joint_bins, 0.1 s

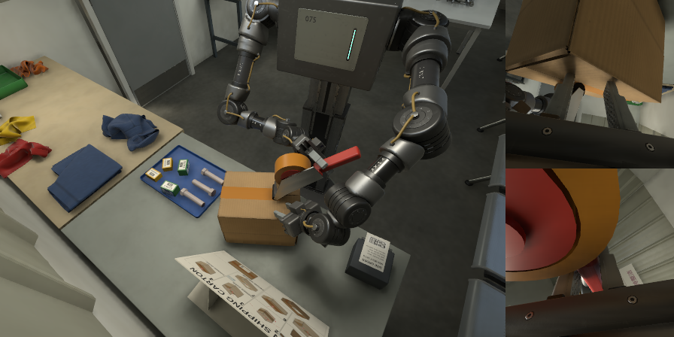R joints 36 9 -87 103 44 -12 -33, 494 138 361, 67 68 30, -23 57 -79, 22. L joints 85 12 -125 51 -25 63 41, 594 59 219, -36 -69 -63, 89 -46 1, 38. Torso joints 884. Base. Camera 992 188 941, -55 -32 -78, -45 89 -4

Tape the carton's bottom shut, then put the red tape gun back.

126 121 126 123 128 126 120 0 128 128 128 128 128 128 128 87 128 128 128 128
